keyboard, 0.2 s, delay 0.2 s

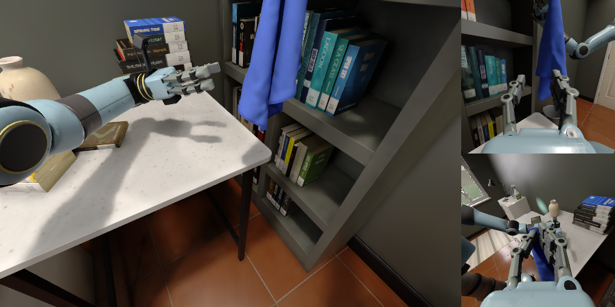R 88 -74 369, -98 20 9, 14 22 97, 3. L -40 157 429, 94 -28 -22, -23 0 -97, 50. Head 15 42. Camera 1100, 0 67 74, 100 0 0

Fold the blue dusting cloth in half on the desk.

R> x3
